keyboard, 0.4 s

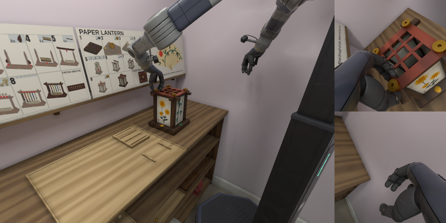R 457 170 948, 0 100 0, 3 0 100, 34, tips 15 23 125, 24 71 126, 6 71 125, -10 40 67, -21 39 60. L -53 266 884, 0 100 -2, -68 -1 -73, 32, tips 15 -22 124, 24 -69 125, 6 -70 125, -10 -41 58, -22 -41 53. Base. Camera 498, 1 41 91, 100 -3 0

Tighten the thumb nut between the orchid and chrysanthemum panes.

R> s1 L> r1 s1 q38 index -1 -1 0 ring 0 0 2 little 1 2 4
